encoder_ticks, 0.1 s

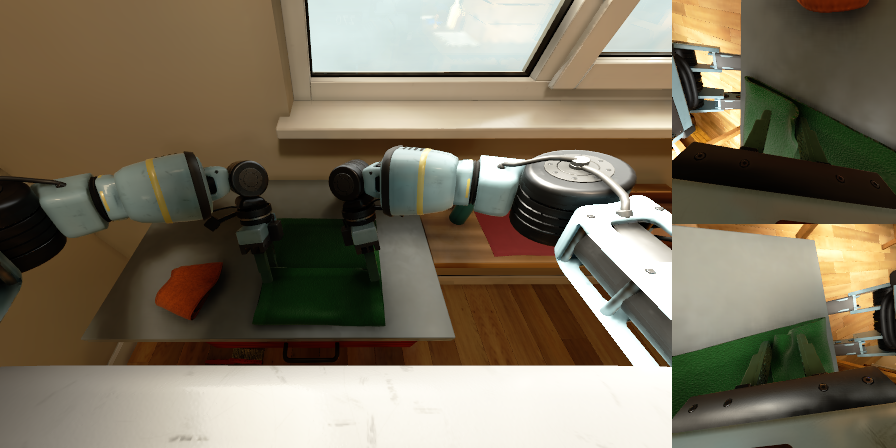R joints 108 11 -105 78 110 -100 -27, 418 -83 178, -52 -26 -81, -85 3 53, 36. L joints 105 34 -99 91 113 -88 -34, 413 148 178, -53 -13 -84, 84 -1 -54, 36. Torso joints 429. Base. Head 0 52. Camera 177 0 653, 62 0 -79, 0 -100 0
3273,2178,857,2931,3298,907,1744,36,3238,2434,924,3084,3333,1050,1657,36,429,0,0,2048,2048,2639

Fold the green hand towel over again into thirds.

3278,2198,869,2950,3298,922,1747,36,3250,2429,923,3088,3322,1046,1666,36,429,0,0,2048,2049,2640
